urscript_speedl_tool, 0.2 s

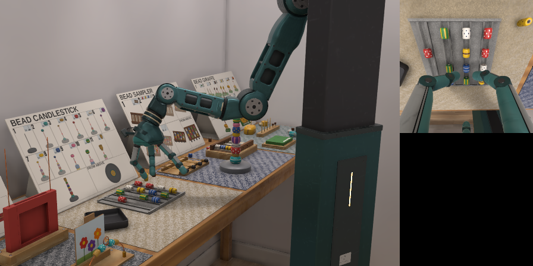R -143 481 1528, 7 100 -2, 86 -5 52, 91, tips 0 -23 152, 20 11 153, -100 58 134. Base. Camera 560, 0 23 97, 100 -1 0

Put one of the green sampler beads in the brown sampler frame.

speedl(in_tool([-0.107, -0.120, 0.071, 0.00, 0.00, 0.00]), a=5)
rq_move(98)
set_thumb([0.000, 0.000, 0.000])
set_index([0.000, 0.000, 0.000])
set_middle([0.000, 0.000, 0.000])
set_base([0.000, 0.000, 0.00])
